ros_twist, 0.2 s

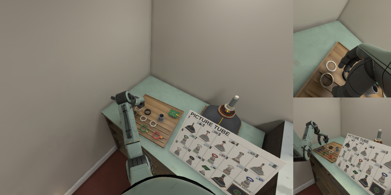R 602 354 83, 0 -1 -100, 99 -10 0, 54, tips 20 20 148, 31 92 150, 8 93 150, -14 48 80. Base. Camera 102 35 819, 62 30 -72, 43 -90 0

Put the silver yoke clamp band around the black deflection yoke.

twist: {linear: {x: -0.027, y: 0.071, z: -0.070}, angular: {x: 0.00, y: 0.02, z: 0.08}}
gripper: {position: 0.054}
thumb: {thumb_x: 0.000, thumb_y: 0.000, thumb_z: 0.000}
index: {index_x: 0.000, index_y: 0.000, index_z: 0.000}
middle: {middle_x: 0.000, middle_y: 0.000, middle_z: 0.000}
ring: {ring_x: 0.000, ring_y: 0.000, ring_z: 0.000}
cmd_vel: {linear: {x: 0.000, y: 0.000}, angular: {z: 0.00}}
